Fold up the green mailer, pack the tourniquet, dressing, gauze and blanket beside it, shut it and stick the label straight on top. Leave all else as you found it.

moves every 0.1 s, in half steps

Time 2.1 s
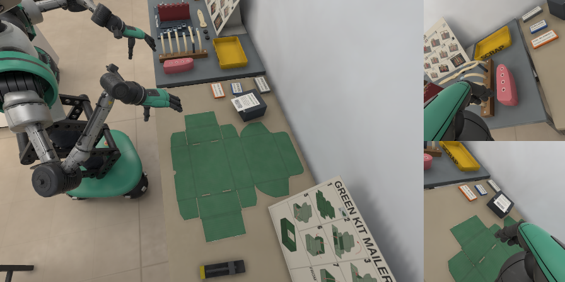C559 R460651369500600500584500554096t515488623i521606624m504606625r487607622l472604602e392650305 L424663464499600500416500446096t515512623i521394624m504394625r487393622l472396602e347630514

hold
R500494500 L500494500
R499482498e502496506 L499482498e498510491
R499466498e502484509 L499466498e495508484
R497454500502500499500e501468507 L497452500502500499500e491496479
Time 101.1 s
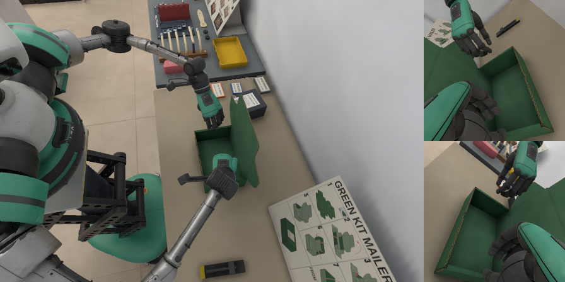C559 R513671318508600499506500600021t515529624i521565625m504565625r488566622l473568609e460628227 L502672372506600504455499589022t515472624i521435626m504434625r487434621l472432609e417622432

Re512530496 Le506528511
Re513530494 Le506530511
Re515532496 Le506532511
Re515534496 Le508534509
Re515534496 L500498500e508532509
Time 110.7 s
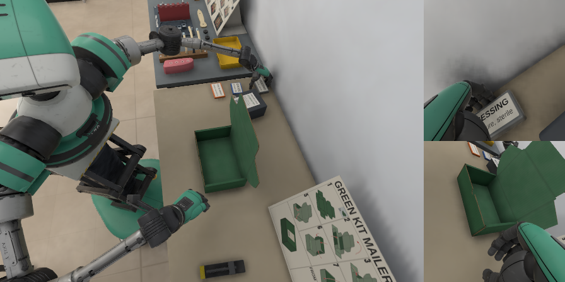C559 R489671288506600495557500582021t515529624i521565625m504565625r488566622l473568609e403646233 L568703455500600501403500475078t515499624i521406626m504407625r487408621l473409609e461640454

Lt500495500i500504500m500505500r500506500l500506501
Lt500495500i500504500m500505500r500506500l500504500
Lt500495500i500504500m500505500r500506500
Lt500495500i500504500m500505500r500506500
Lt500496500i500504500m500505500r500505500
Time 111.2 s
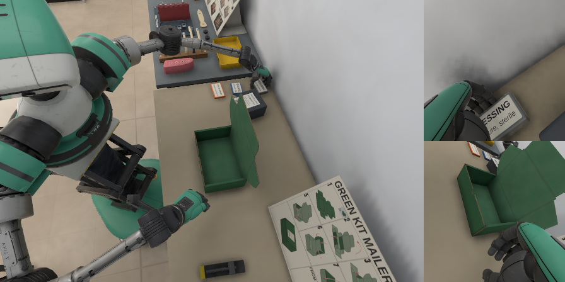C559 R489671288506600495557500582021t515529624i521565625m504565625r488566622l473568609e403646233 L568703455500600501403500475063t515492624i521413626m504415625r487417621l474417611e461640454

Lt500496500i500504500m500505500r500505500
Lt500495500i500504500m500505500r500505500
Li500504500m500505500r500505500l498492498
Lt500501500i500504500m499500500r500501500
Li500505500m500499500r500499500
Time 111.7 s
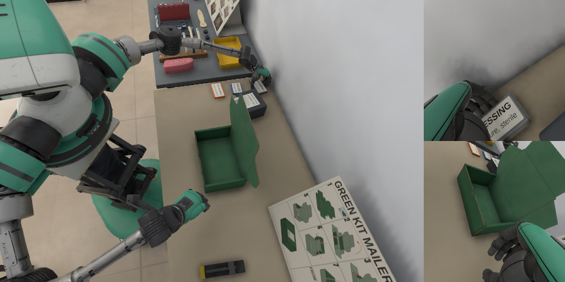C559 R489671288506600495557500582021t515529624i521565625m504565625r488566622l473568609e403646233 L568703455500600501403500475057t515490624i521418626m504419625r487422621l472410609e461640454

Lt500496500i500501500m500501500r501500500
Lt501486499i500504499m500504499r500501500
Lt501478497i500508499m500506499r500502500l500501500
Lt501477497i500511499m500506499r500503500
Li500513499m500508499l500501500
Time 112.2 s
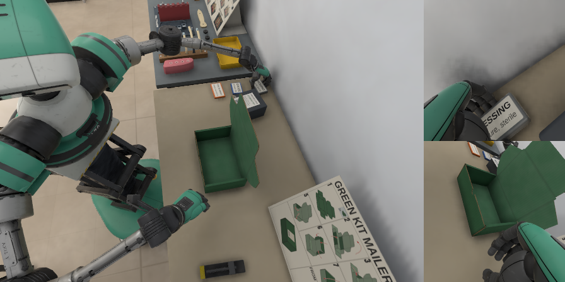C559 R489671288506600495557500582021t515529624i521565625m504565625r488566622l473568609e403646233 L568703455500600501403500475053t516487624i521418625m504420625r487421621l472411609e461640454

Ll500502501
Lr500504500
Lt500478497
L500494500t500477496l500499500
L500468500
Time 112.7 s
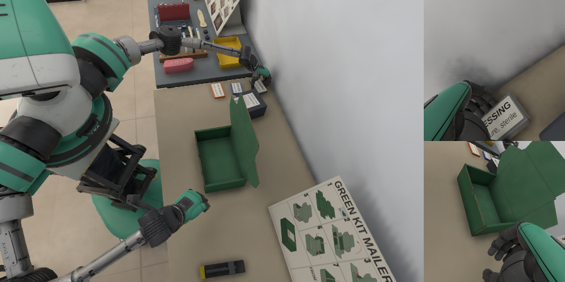C559 R489671288506600495557500582021t515529624i521565625m504565625r488566622l473568609e403646233 L568703455500600501403500475053t516488625i521419625m504420625r487422622l472412610e461640454

L498436501
L493410498500502500500
L484402493500504500500
L468404482500510500500
L452414472500516500500
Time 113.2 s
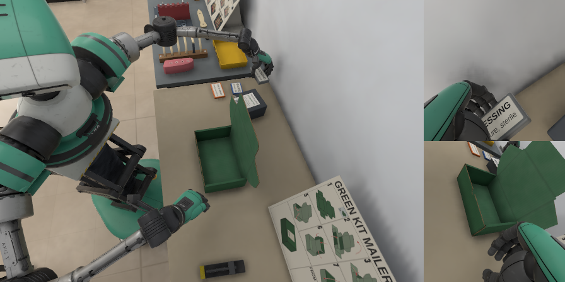C559 R489671288506600495557500582021t515529624i521565625m504565625r488566622l473568609e403646233 L563680452501600501402501479053t516487624i521419625m504420625r487422622l472412610e456633459

L429436462500528500500
L410460452500536503500
L400476447500540503500
L402486445498540501500
L408492443498542501500e432454524
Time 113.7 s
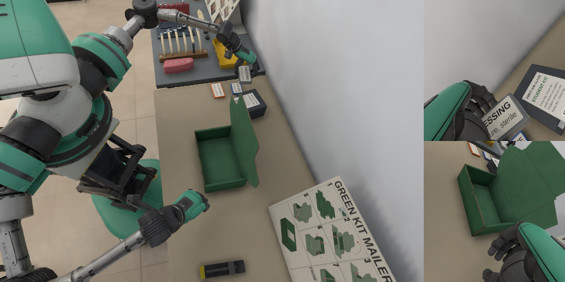C559 R489671288506600496557500582021t515529624i521565625m504565625r488566622l473568609e403646233 L541672440501600501400501510053t516487624i521419625m504420625r487422622l472412610e439620470

L410496439498542501500e441468516
L410498434497542503500e443468512
L408500430497540503500e448470509
L409500425500540503500
L410500421498540501500
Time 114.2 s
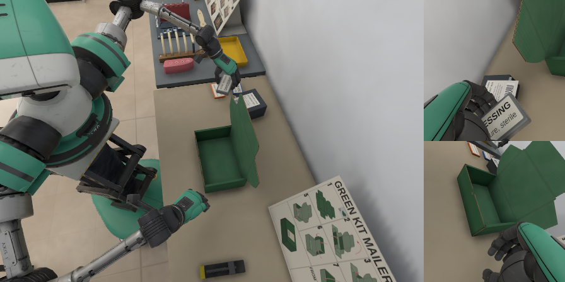C559 R489671288506600495557500582021t515529624i521565625m504565625r488566622l473568609e403646233 L518671423501600501410500544053t516487624i521419625m504420625r487422622l472412610e424611473

L418502417498540501500
L428500414498542501500
L447500412498542501500
L465500412498542501500
L487502410500540503500
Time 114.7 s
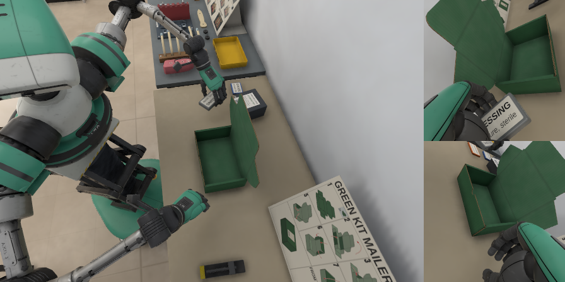C559 R489671288506600495557500582021t515529624i521565625m504565625r488566622l473568609e403646233 L504672401500600500432500573053t516487624i521419625m504420625r487422622l472412610e424611473

L503502408500540503500
L513504402500540500500t499477496r501504499
L516504395499540498500
L516506389499540498500
L518508385500538500500
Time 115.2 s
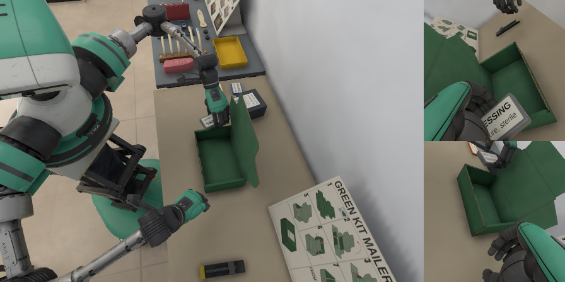C559 R489671288506600495557500582021t515529624i521565625m504565625r488566622l473568609e403646233 L507673378500600501458500591053t515487624i521419625m504420625r488422622l472412610e447626466

L518508385500536500500
L516508392499532498500e585548421
L509504431499520498500e551522449
L501500473499508498500
hold
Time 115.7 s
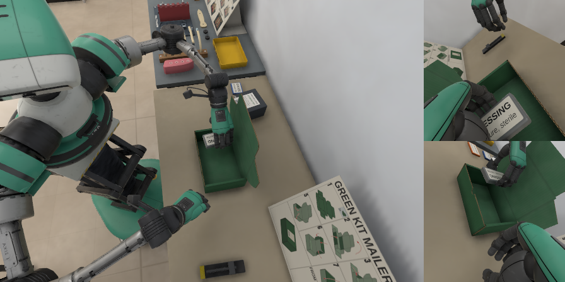C559 R489671288506600496557500582021t515529624i521565625m504565625r488566622l473568609e403646233 L510675356500600501480499598053t515487624i521419625m504420625r488422622l472412610e465636451

hold
hold
hold
L503536500
L501570502
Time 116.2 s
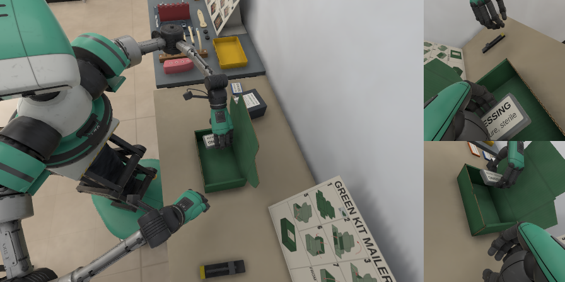C559 R489671288506600496557500582021t515529624i521565625m504565625r488566622l473568609e403646233 L511677357500600500479500598053t515487624i521419625m504420625r488422622l472412610e464637451

L500586503
L501578502
L500570500
L500562500
L497550500
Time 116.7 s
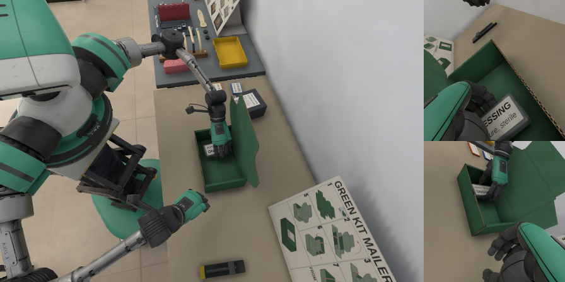C559 R489671288506600495557500582021t515529624i521565625m504565625r488566622l473568609e403646233 L510698357500600500480500598053t515487624i521419625m504420625r488422622l472412610e463642451

L498540501
L500522500
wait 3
Lt500488499i500506500m501504500r500502500
Lt499500500i500501500m500501500r500501500l500499500
Lt500501500i500499500m500499500r500499500
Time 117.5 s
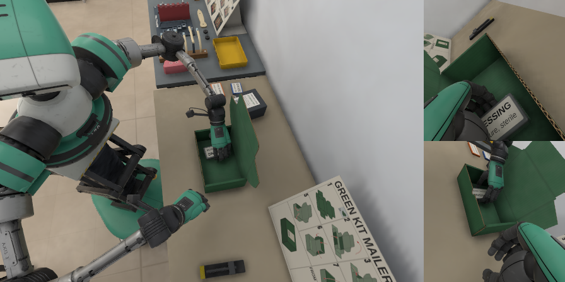C559 R489671288506600495557500582021t515529624i521565625m504565625r488566622l473568609e403646233 L510702357500600500480500598054t515489625i521419626m504420626r488422622l472412610e463644450

Lt500501500i500498500m500498500r500498500l500498499
Lt500501500i500497500m500497500r500497500l500498499
Lt500502500i500497500m500497500r500497500l500497499
Lt500507500i500492500m500492500r500490500l500492497
Lt500508500m500491500r500489500l500493497
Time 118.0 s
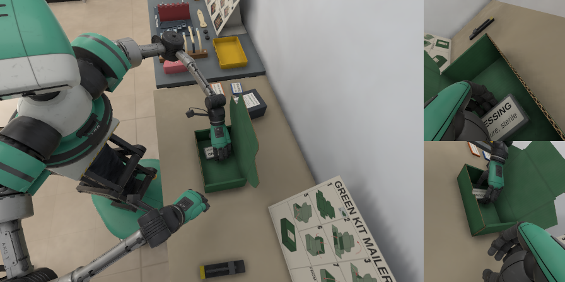C559 R489671288506600495557500582021t515529624i521565625m504565625r488566622l473568609e403646233 L510702357500600500480500598064t515493625i521413626m504415626r488416622l472407608e463644450

hold
Ll500499500
L500486500l500501501
L500462500l500503501
L500436500l500503501
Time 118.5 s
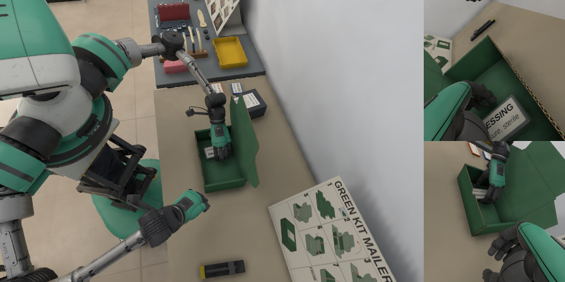C559 R489671288506600495557500582021t515529624i521565625m504565625r488566622l473568609e403646233 L511699357500600500480500598075t515499625i521409626m504408626r488408622l472404607e463643451

L498420501t500499500l500502501
L498410501e505470503
L500406503e507468502
L493410513501492502500
L482420535501482502500
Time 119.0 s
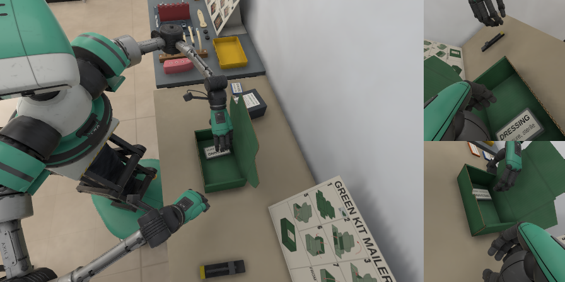C559 R489671288506600496557500582021t515529624i521565625m504565625r488566622l473568609e403646233 L510677358500600500478500597075t515498625i521409626m504408626r488408622l472406608e463636452

L482440538500480500500
L488472523
hold
hold
L502500499
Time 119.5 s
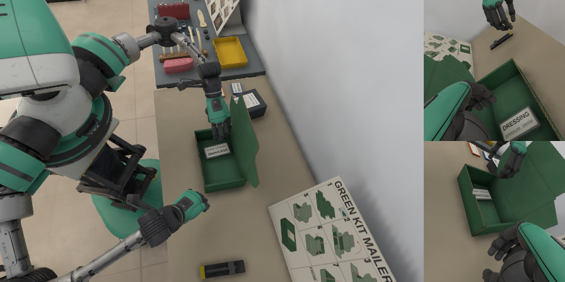C559 R489671288506600496557500582021t515529624i521565625m504565625r488566622l473568609e403646233 L508670363500600500469500595075t515498625i521409626m504408626r488408622l472406608e459632457

B500499503
B502495513
B504489527
B506482542
B507477555
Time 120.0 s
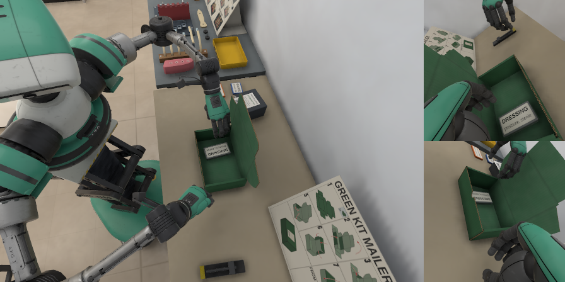C559 R493671292506600496551500586021t515529624i521565625m504565625r488566622l473568609e411646231 L507670368500600500463500593075t515498625i521409626m504408626r488408622l472406608e452632458

B509473565
B511471573
B512469577
B512469579
B511469576
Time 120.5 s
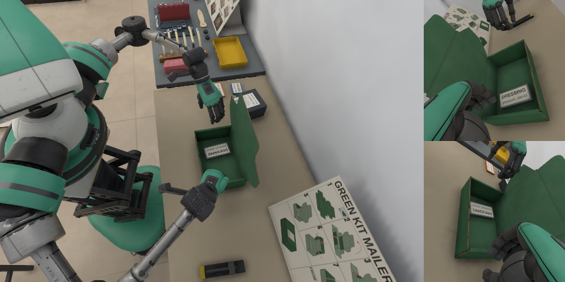C559 R506671306507600498528500596021t515529624i521565625m504565625r488566622l473568609e442646227 L500670383500600500441500580075t515498625i521409626m504408626r488408622l472406608e424632457

B510471571
B508475562
B507480551
B505485538
B503490523
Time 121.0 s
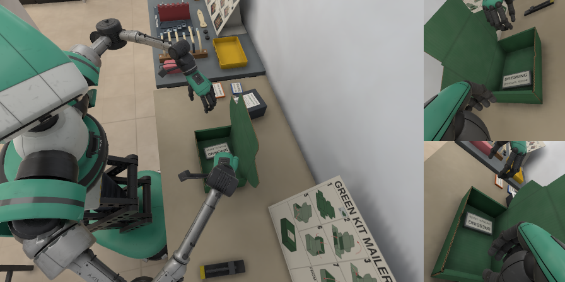C559 R514671320507600499508500600021t515529624i521565625m504565625r488566622l473568609e467646229 L492669394500600500425500567075t515498625i521409626m504408626r488408622l472406608e403632451

hold
hold
hold
hold
hold
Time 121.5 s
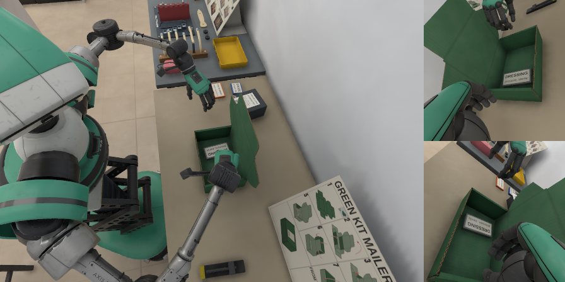C559 R514671321508600499506500600021t515529624i521565625m504565625r488566622l473568609e469646229 L491669395500600500424500565075t515498625i521409626m504408626r488408622l472406608e401632450

hold
hold
hold
R499508460500496497500t500497500i500502500m500502500r500502500l500501500 L511510530500484500500t500502500i500497500m500498500r500498500l500498499
R499518419499494496500t500492500i500508500m500508500r500507500l500507500 L524520555500470500500
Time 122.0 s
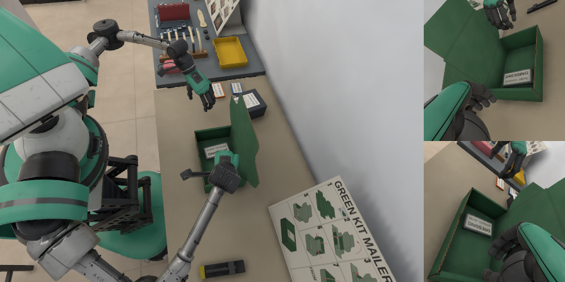C559 R514672319508600499505500600022t515528624i521566625m504566626r488567622l473569609e468646228 L492670397500600500422500563076t515498625i521408626m504408626r488407622l472406607e401632450

R500524395501492494500t500487500i500513500m500513500r500511500l500511500 L531526570500462500500
R500524395501492494500t500484500i500516500m500515500r500512500l500513500 L530526569500462500500
R498524396501492494500t500488500m500511500r500512500l500512500 L529526571500462500500
R498522396499492496500 L531528573500462500500
R500522398499492496500 L531528573502462499500
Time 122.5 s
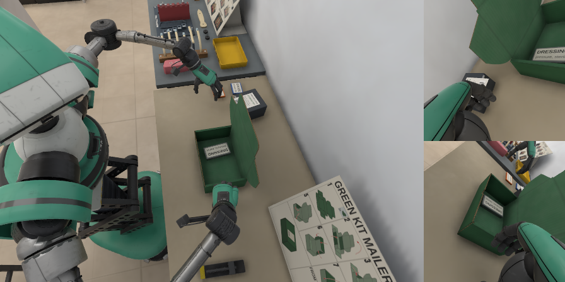C559 R514678292513599501499499600058t515510624i521583625m504583626r488584622l473587609e452641211 L500677415499600500406499534079t515500625i521406626m504406626r488406622l473407608e399633450

R500524398499492496500m500501500 L529526571502460499500
R500524398499492496500 L529524571502460499500
R498522396499492496500 L531526570500462500500
R500524398499492496500 L531528570500462500500
R500524398499492496500 L532528572502462499500
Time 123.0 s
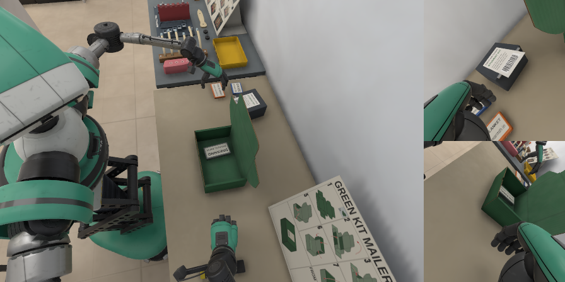C559 R514684266518598502492500600060t515509624i521584625m504584626r488585622l473587609e438630202 L508684433499600500400499500079t515500625i521406626m504406626r488406622l473407608e401635450

R500524398499492496500 L531526573502462499500
R499522403499492496500 L528524567502464499500
R498514437500494497500 L518514542500476500500
L507506515
hold
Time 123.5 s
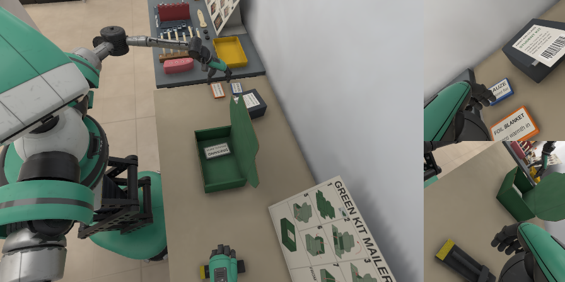C559 R514688247521598503486499599060t515509624i521584625m504584626r488585622l473587609e433623200 L513689446499600500403499476079t515500625i521406626m504406626r488406622l473407608e406638448

hold
L500498500
hold
R500514500 L500512500
R500540500 L500538500e502504499
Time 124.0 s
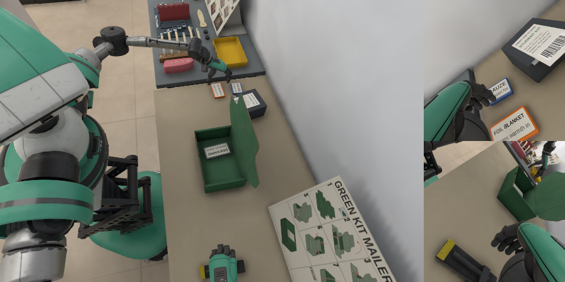C559 R514690248520598503486500599060t515509624i521584625m504584626r488585622l473587609e433623200 L513691446500600500403500476079t515500625i521406626m504406626r488406622l473407608e406638448

R500558500 L500558500e503508497
R502556499 L502558499
R500548500 L499550498
R500540500 L498540501
R500526500 L498526501502500499500
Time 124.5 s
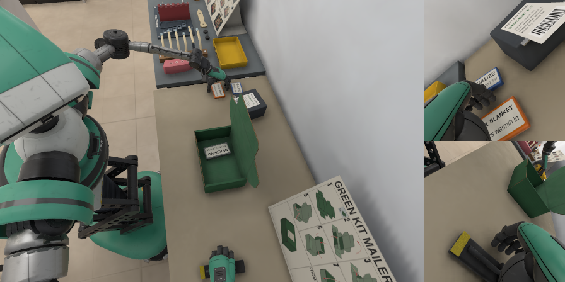C559 R514702248520598503486500599060t515509624i521584625m504584626r488585622l473587609e436629201 L513703447499600500403499476079t515500625i521406626m504406626r488406622l473407608e406641447

R499512498
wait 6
Ri500501501 L498502501
Lm501500499
hold
Ri500501500 L500500500
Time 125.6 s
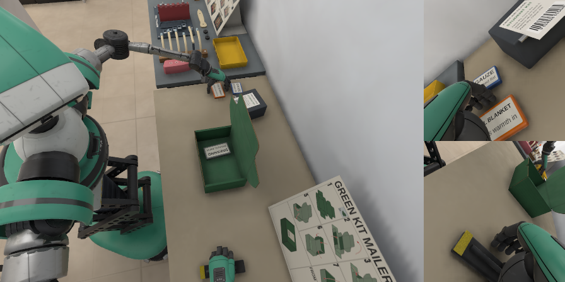C559 R514703248521598503486500599060t515509624i521584626m504584626r488585622l473587609e436629201 L513704447500600501403500476079t515500625i521406626m505406625r488406622l473407608e406641447

Rt500503501i500499500m500497500r500497500l500497500 Lt500498500i500502500m500503500r500502500l500503501
Rt500506500i500497499m500495499r500495500l500495500 Lt500496500i500504500m499506501r500505500l500506502
Rt500505500m500495500r500495500 Ll499506501
Rt500504500i500496500m500495500r500495500l499496500 Lt500496500i500504500m500505501r500505500l499502500
Rt500504500i500495500m500495500r500495500l499496500 Lt500496500i500504500m500505500r500505500l499499499
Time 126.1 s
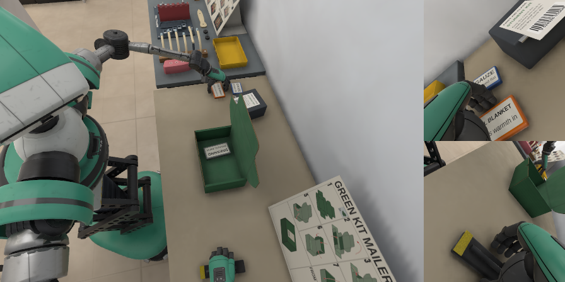C559 R514704248520598503486500599049t515515625i521581625m504577625r488578622l472581609e436629201 L513704447500600501403500476069t515495625i521411626m504412626r488412622l473417611e406641447

Rt500504500m500495500r500495500l500496500 Lt500496500i500504500m500505500r500505500
Rt500504500i500495500m500495500r500495500l500495500 Lt500496500i500504500m500505500r500505500l499497498
Rt500504500i500495500m500495500r500495500l500495500 Lt500496500i500504500m500505500r500505500l499497498
Rt500504500m500495500r500495500l500495500 Lt500496500i500504500m500505500r500505500l499493498
Rt500505500i500495500m500495500r500495500l500495500 Lt500495500i500504500m500505500r500505500l499492498
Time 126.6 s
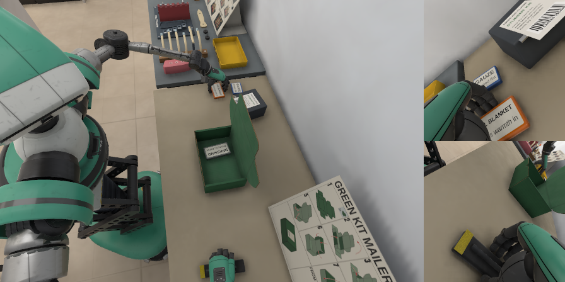C559 R514704248520598503486500599038t515520625i521574625m504570626r488571622l473573609e436629201 L513704447500600501403500476058t515491624i521417626m504419625r488420622l473415610e406641447

Rt500499500i500495500m499500500r500494500l500495500 Li500505500m500505500r500505500
Ri500495500m500501500r500500499l500495500 Lt500501500i500505500m500501500r499500500
Ri501495500r500501499l500495500 Li500505500r500499500
Ri501495500l500495500 Lt500494500i500502500m500502500r500501500
R500502500t500503500i500499500m500499500l500499500 Lt501484499i500505499m500504499
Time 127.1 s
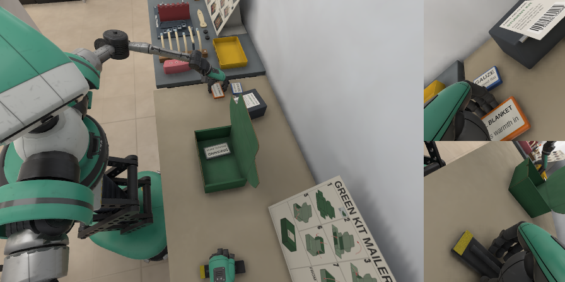C559 R514703248521598503486500599037t515518625i521569626m504571626r488570621l473565609e436629201 L513704447500600501403500476055t515491625i521421626m504421626r487421622l472410609e406641447

Rt501512498i500496499m500497499 Lt501476497i500509499m500506499r500503499l500501500
Rt501520496i499492498m500495499r500499500 Lt501476497i500511499r500503499
Rt502524494i500489497m500494498r500498500 Lt501476496i500512498m500508498l500501500
R500496500t502522495i500488497 L502496499l500502501
R500472500t502522495i500486497m500493498r500497500l500499500 L500472500
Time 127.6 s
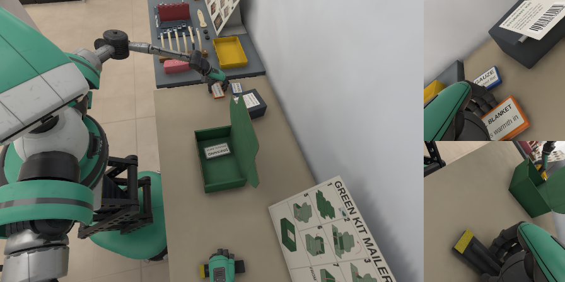C559 R514703248520598503486500599033t516522624i521569626m504569625r487570622l473566609e436629201 L513704446500600501403500476053t516489624i521421625m504421625r487422621l472411609e406641447

R503440503t501519496i499488497 L500440497500502500500
R506410513500504500500t500515497i499489498m500494499 L492414483500508500500t500477497l500499500
R508400529500510500500t500517496i499489497l500499500 L478410464500516500500
R519406552500518500500t500520495i500488497m501494498r500497499 L469420440500526500500
R526422574500522500500t500522494i500487496 L464436424500534500500
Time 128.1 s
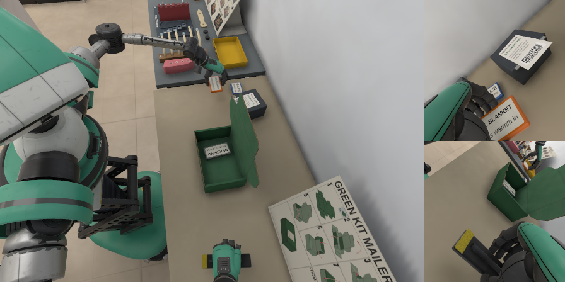C559 R517681255520598501495500600033t516521625i521569626m504569626r487568622l473565609e434624200 L509684438500600501401500489053t516489624i521421625m504422625r487422621l473412610e402636449

R534442593500528500500t501523494 L464450414498538501500
R538456601500532500500m500494498e550546524 L464460411498540501500
R540470607502534499500t500523494e559546532 L468470410498540501500
R538480601502532499500e561542538 L471474410498540501500
R523492566502520499500 L478480410498540501500
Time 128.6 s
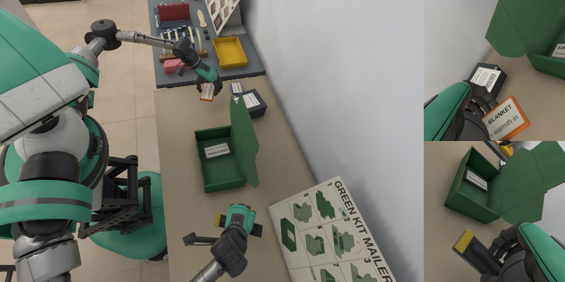C559 R526673280520598495521500598033t516521625i521569625m504569625r487568621l473565609e448636207 L501676415500600501403500524053t516489624i521421625m504422625r487422621l473412610e398633451

R509496527 L486482409500540500500
L494488410500540500500e539506491
L504492409500540500500
L511496409498540501500
L517500409498540501500
